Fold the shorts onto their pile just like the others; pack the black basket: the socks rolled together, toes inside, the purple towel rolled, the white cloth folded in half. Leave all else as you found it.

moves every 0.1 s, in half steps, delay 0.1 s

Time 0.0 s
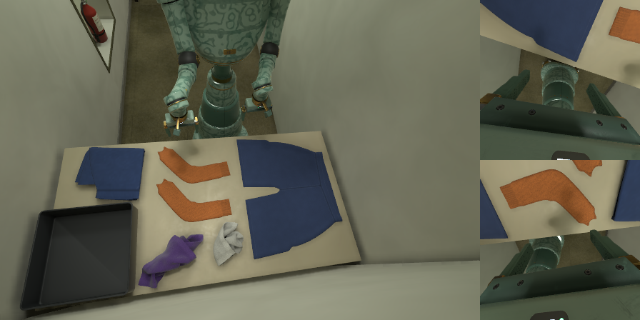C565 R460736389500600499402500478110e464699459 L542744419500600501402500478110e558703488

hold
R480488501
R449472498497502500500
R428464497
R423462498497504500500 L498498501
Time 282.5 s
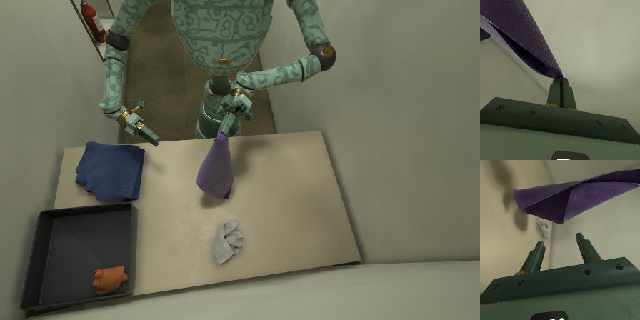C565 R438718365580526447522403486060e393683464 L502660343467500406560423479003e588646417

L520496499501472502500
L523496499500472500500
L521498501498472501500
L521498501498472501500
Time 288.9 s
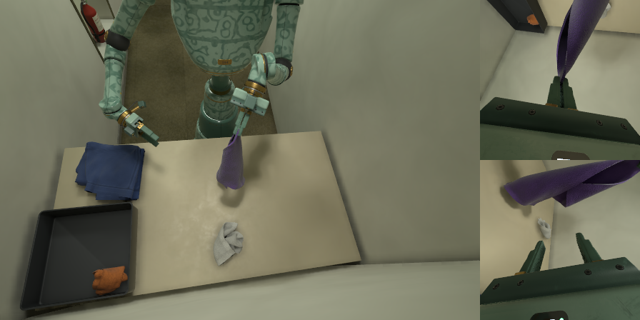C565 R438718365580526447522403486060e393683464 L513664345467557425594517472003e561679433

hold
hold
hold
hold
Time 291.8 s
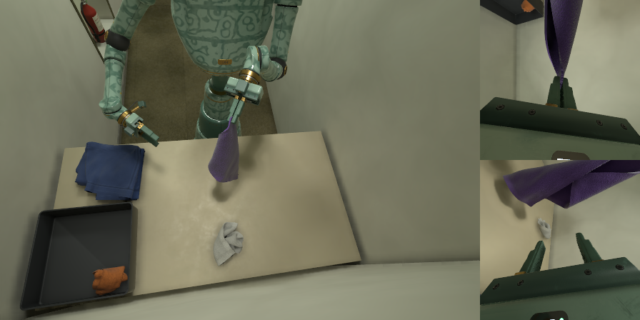C565 R438718365580526447522403486060e393683464 L507657352464536414589484457003e558686443

L490484516479510487500
L490484516479510487500
L488484517477510488500
L487484519477510488500
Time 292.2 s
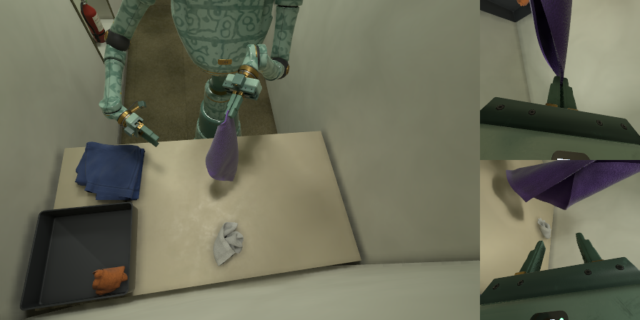C565 R438718365580526447522403486060e393683464 L505654356460526412582468453003e561688445

L488484517479510487500
L488484517479512487500e539494497
L488484517479512487500e558486486
L488484517479512487500e557482484
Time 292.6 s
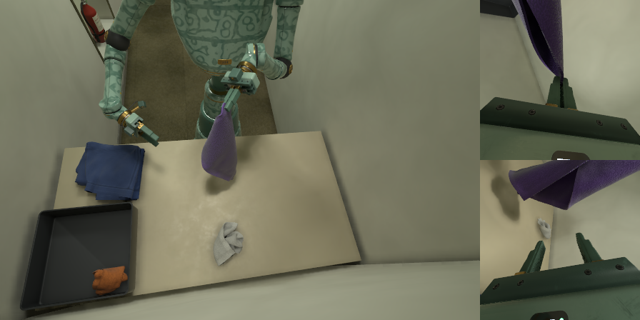C565 R438718365580526447522403486060e393683464 L502650359456516412575452454003e567688447

L490486519479510487500e548484489
L488484520476510486500e540486492
L487484519476512486500e535486492
L487484519479512487500e531486493
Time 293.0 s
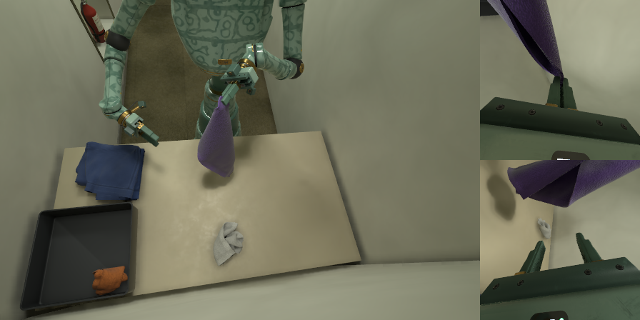C565 R438718365580526447522403486060e393683464 L500647363450506414566438458003e577685444

L488484520479510487500e529484491
L490484519479510487500e532480489
L488486517480510488500e534476485
L493492511486506493500
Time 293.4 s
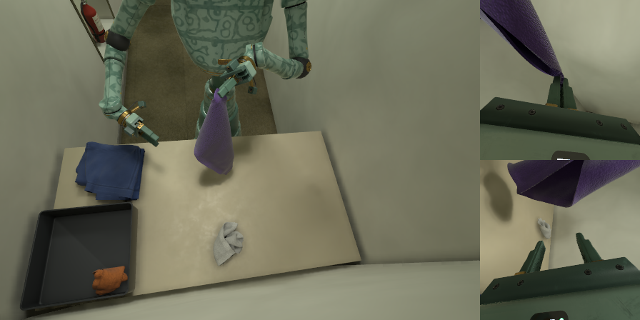C565 R438718365580526447522403486060e393683464 L497644367443498418556425464003e583681442

hold
hold
L498498501
hold
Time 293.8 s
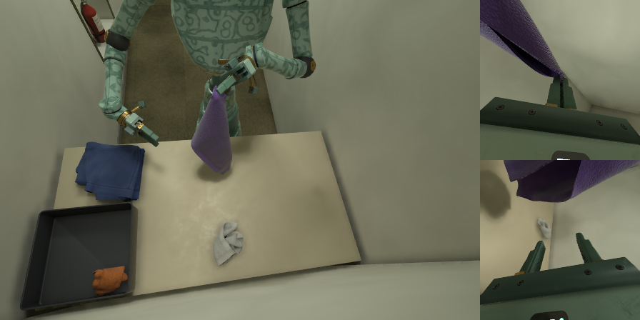C565 R438718365580526447522403486060e393683464 L496643368441495419552422467003e586680441

hold
hold
hold
hold
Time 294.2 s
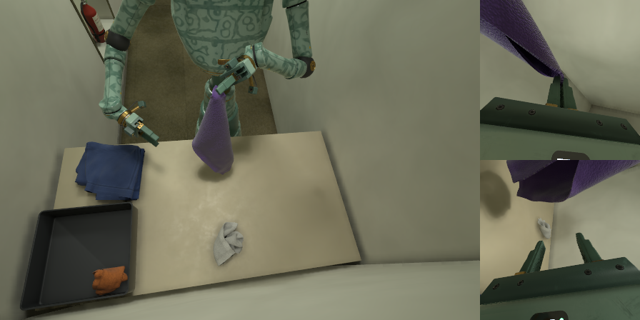C565 R438718365580526447522403486060e393683464 L496643368441495419552422467003e586680441

hold
hold
hold
L501500502499500498500
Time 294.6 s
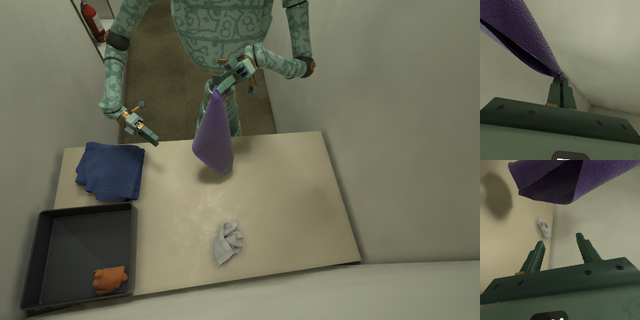C565 R438718365580526447522403486060e393683464 L496643368441495419552422467003e586680441

hold
hold
L500498500
hold
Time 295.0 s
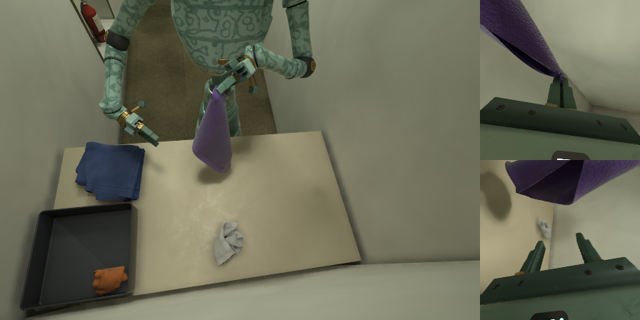C565 R438718365580526447522403486060e393683464 L496643368441495419552421467003e586680441

hold
hold
hold
hold
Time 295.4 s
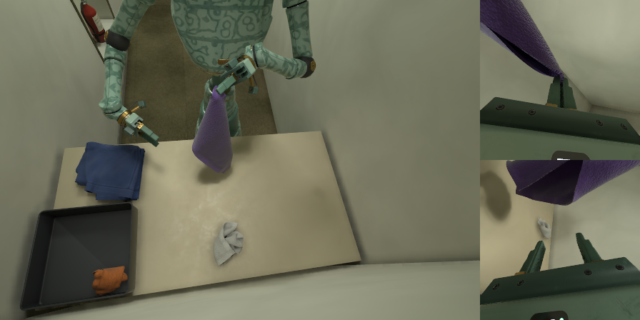C565 R438718365580526447522403486060e393683464 L496643368441495419552421467003e586679441

hold
hold
hold
hold
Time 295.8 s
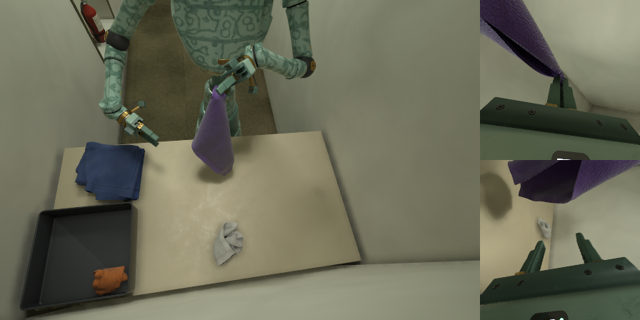C565 R438718365580526447522403486060e393683464 L496643368441495419552421467003e586679441

hold
hold
hold
hold
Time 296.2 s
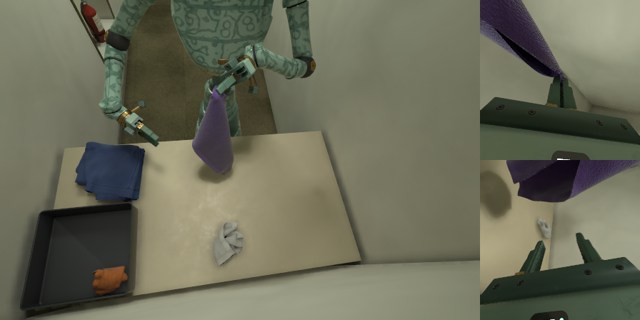C565 R438718365580526447522403486060e393683464 L496643368441495419552421467003e586679441

hold
hold
hold
hold
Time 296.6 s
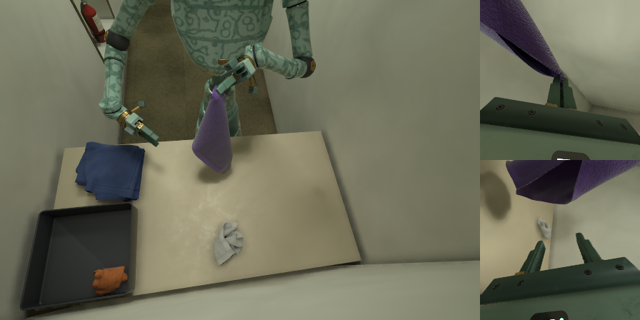C565 R438718365580526447522403486060e393683464 L496643368441495419552421467003e586679441

hold
hold
hold
hold
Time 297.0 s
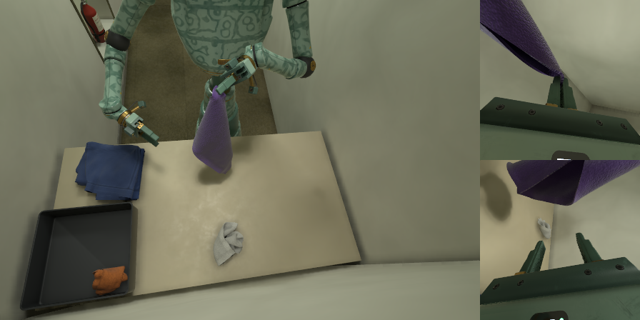C565 R438718365580526447522403486060e393683464 L496643368441495419552421467003e586679441

hold
hold
hold
hold
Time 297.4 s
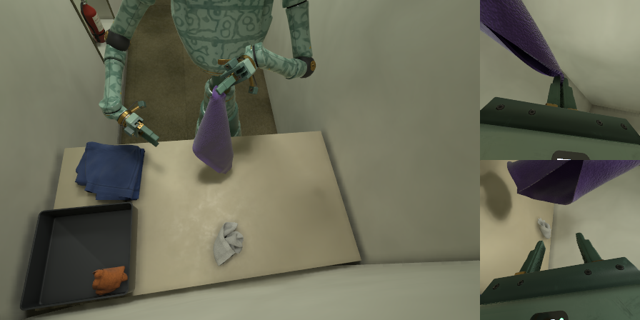C565 R438718365580526447522403486060e393683464 L496643368441495419552421467003e586679441

hold
hold
hold
hold
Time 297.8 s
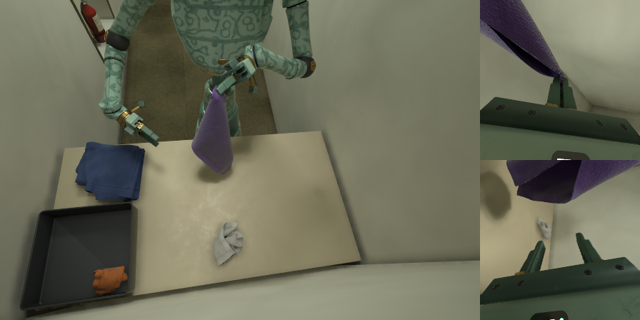C565 R438718365580526447522403486060e393683464 L496643368441495419552421467003e586679441

hold
hold
hold
hold
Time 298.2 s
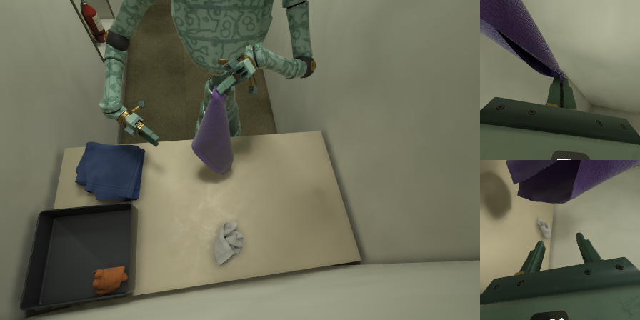C565 R438718365580526447522403486060e393683464 L496643368441495419552421467003e586679441

hold
hold
hold
hold
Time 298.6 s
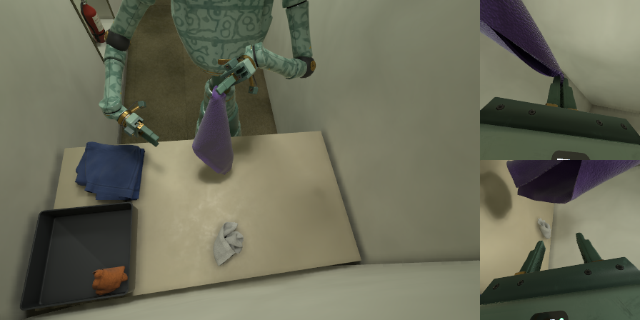C565 R438718365580526447522403486060e393683464 L496643368441495419552421467003e586679441

hold
hold
hold
hold
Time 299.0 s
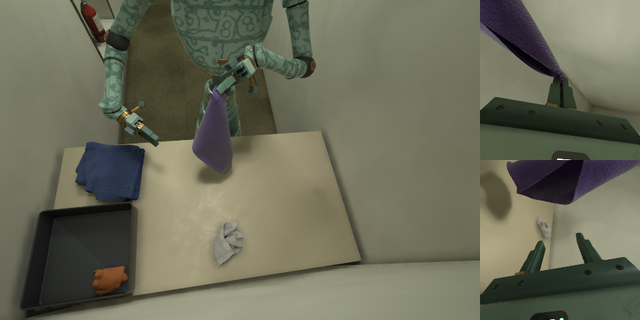C565 R438718365580526447522403486060e393683464 L496643368441495419552421467003e586679441

hold
hold
hold
hold
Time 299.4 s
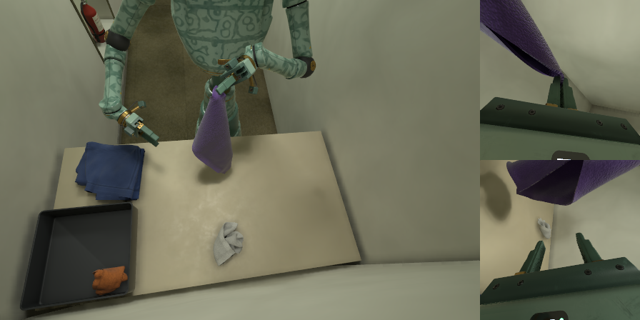C565 R438718365580526447522403486060e393683464 L496643368441495419552421467003e586679441

hold
hold
hold
hold
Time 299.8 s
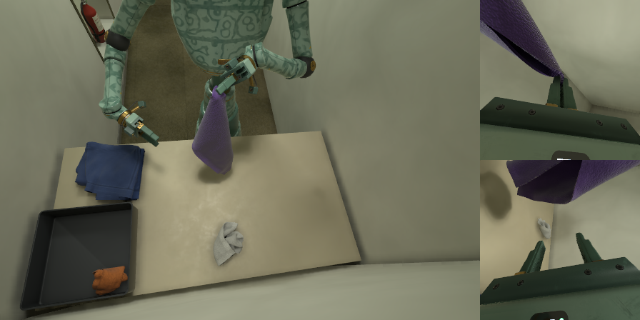C565 R438718365580526447522403486060e393683464 L496643368441495419552421467003e586679441

hold
hold
hold
hold
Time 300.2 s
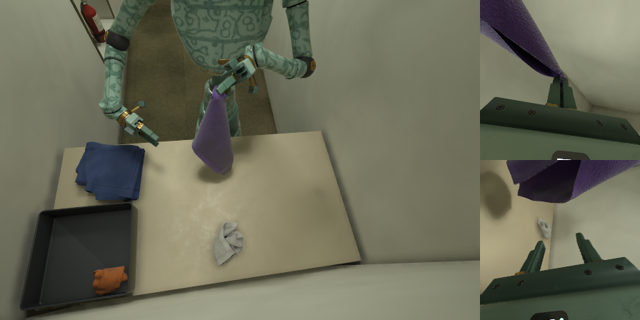C565 R438718365580526447522403486060e393683464 L496643368441495419552421467003e586679441

hold
hold
hold
hold
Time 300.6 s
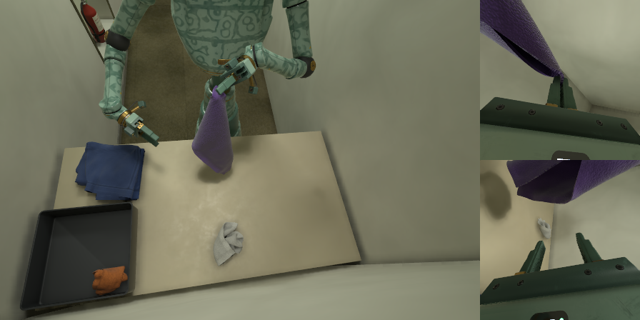C565 R438718365580526447522403486060e393683464 L496643368441495419552421467003e586679441

hold
hold
hold
hold
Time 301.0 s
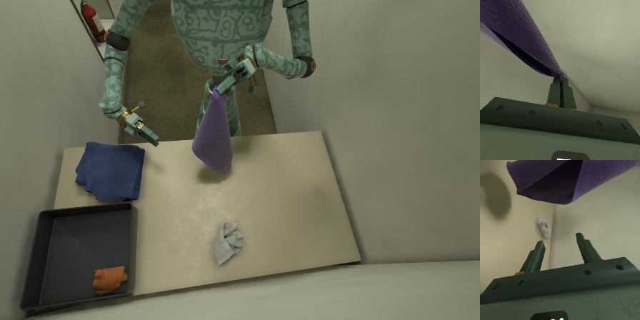C565 R438718365580526447522403486060e393683464 L496643368441495419552421467003e586679441

hold
hold
hold
L504480505494504502500e513488494
L506462508488506507500e524480488
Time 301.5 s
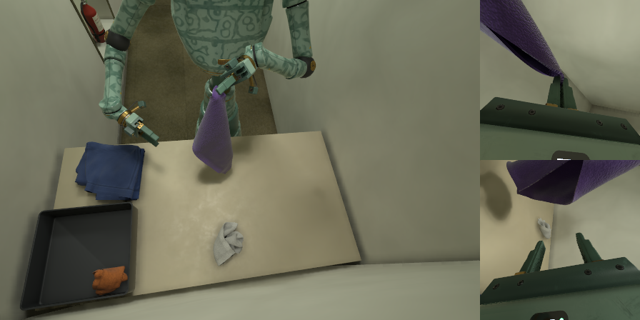C565 R438718365580526447522403486060e393683464 L496643368441494420552421467003e586679441

L507454512485506507500e525478487
L507454512484506508500e522480489
L508454509484506508500e521480491
L506456511485506507500e516480492
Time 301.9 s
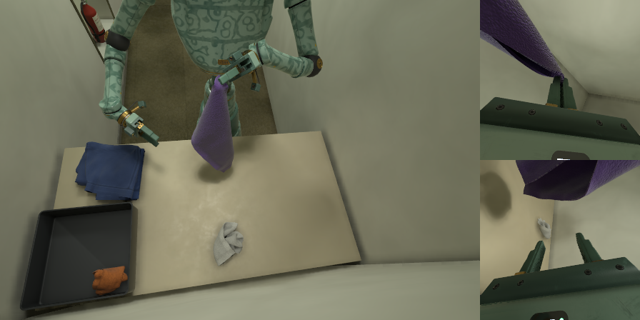C565 R438718365580526447522403486060e393683464 L498632371438481424556421474003e592674438

L506456511484506508500e516482492
L508456509484506508500e515484493
L509454511484506508500e512484493
L509454511485504510500e511486494
